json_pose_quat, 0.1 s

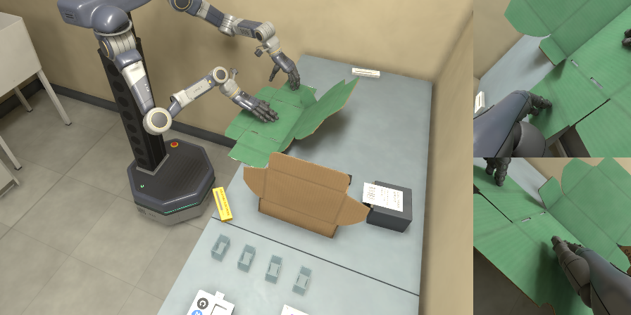R 528 -18 851, 19 1 -98, 98 6 20, 29, tips 55 104 75, 26 142 99, 3 153 102, -18 143 100, -39 121 88. L 577 203 895, 0 0 -100, -99 15 0, 96, tips 15 12 123, 21 -105 124, 5 -115 124, -13 -106 122, -28 -104 102. Base. Camera 881 -1021 1783, -26 61 -74, 92 40 0
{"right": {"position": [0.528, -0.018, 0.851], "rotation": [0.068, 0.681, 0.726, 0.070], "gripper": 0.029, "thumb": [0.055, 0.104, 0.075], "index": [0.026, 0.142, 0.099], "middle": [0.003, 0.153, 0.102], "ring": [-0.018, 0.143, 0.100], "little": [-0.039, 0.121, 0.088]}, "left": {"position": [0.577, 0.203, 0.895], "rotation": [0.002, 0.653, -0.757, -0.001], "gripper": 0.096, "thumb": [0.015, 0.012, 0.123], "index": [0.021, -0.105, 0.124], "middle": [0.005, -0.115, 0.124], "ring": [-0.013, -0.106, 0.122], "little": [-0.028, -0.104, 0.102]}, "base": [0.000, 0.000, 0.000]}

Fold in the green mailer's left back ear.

{"right": {"position": [0.521, -0.010, 0.845], "rotation": [0.058, 0.665, 0.742, 0.061], "gripper": 0.014, "index": [0.028, 0.144, 0.096], "middle": [0.006, 0.145, 0.111], "ring": [-0.018, 0.145, 0.098], "little": [-0.040, 0.123, 0.085]}, "left": {"position": [0.561, 0.213, 0.889], "rotation": [0.013, 0.670, -0.742, -0.013], "gripper": 0.092, "index": [0.021, -0.107, 0.123], "middle": [0.003, -0.103, 0.127], "ring": [-0.012, -0.107, 0.122]}, "base": [0.000, 0.000, 0.001]}
